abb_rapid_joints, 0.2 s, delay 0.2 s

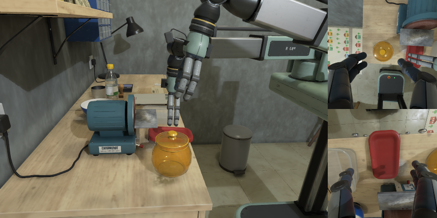R joints -12 91 188 -1 -87 -77, 659 -39 96, 6 0 -100, 0 100 0, 126, tips 0 -75 146, 12 74 147, -12 74 147. L joints -2 106 140 -3 -89 91, 660 167 252, 29 5 -95, 1 -100 -5, 69, tips 0 44 145, 12 -43 147, -12 -43 146. Torso joints 642. Camera 748 724 418, -7 -93 -37, -100 7 2
T_ROB_R: MoveAbsJ [-12.5,90.8,187.6,-0.9,-87.3,-77.3], vmax, fine, tool0;
T_ROB_R: g_MoveTo 126.1;
T_ROB_R: Set_thumb [0.0,-74.9,145.6];
T_ROB_R: Set_index [11.5,73.6,146.7];
T_ROB_R: Set_middle [-11.5,73.6,146.7];
T_ROB_L: MoveAbsJ [-1.5,106.0,140.0,-3.1,-88.9,91.2], vmax, fine, tool0;
T_ROB_L: g_MoveTo 69.5;
T_ROB_L: Set_thumb [0.0,43.8,145.3];
T_ROB_L: Set_index [11.5,-43.0,146.7];
T_ROB_L: Set_middle [-11.5,-42.7,146.3];
Set_torso [641.9];

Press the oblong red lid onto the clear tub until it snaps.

T_ROB_R: MoveAbsJ [-13.4,90.1,190.3,-0.7,-86.3,-76.4], vmax, fine, tool0;
T_ROB_L: g_MoveTo 70.6;
T_ROB_L: Set_thumb [0.0,44.7,144.9];
T_ROB_L: Set_index [11.5,-43.7,146.7];
T_ROB_L: Set_middle [-11.5,-43.9,146.2];
